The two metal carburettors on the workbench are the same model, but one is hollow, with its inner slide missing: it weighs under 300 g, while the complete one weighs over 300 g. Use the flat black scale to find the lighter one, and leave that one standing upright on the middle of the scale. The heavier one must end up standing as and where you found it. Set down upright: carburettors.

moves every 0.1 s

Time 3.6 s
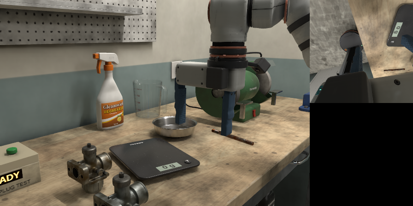C513 R534546379500600500427500568096e577471428

R501500499500500500492
R496500500500501501500
R487499501499502501485
R478498502498503502500
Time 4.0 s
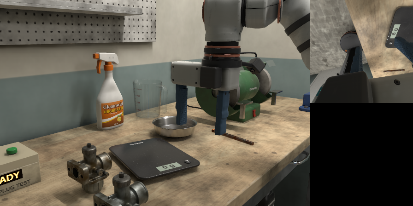C513 R531546380499600499428500570081e575473430

R471498504497504503492
R464496505497505504500
R457494505496506505492
R454492506496507506500
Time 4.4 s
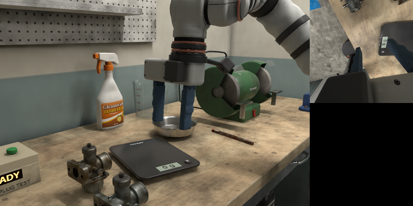C513 R513544382493599493434501575065e567479433

R453491507496507507493
R452492507496508507500
R452493506496508507494
R453496505496508508500
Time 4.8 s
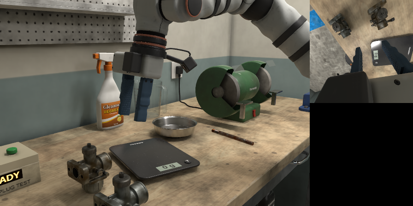C513 R494541385485598488442501582052e561481426

R456501505496508508500
R463505505497508508500
R470508503498507507500
R479508501498505506500
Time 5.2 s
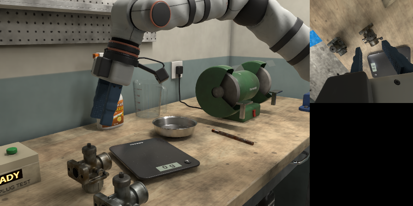C513 R477544387474595485452501588052e556485419

R487507500499504505500
R493504500
R498501500
hold
hold
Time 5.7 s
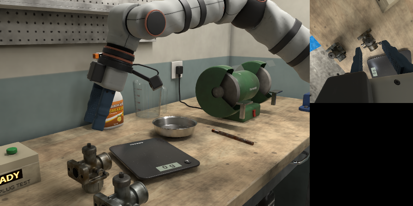C513 R473546388470594485455500589052e554486418

hold
hold
R502499499
R503499499
hold
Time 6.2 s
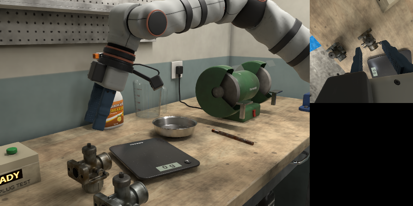C513 R473546387470594485455500589052e554486419

hold
R501501500
R498508501
R496516501
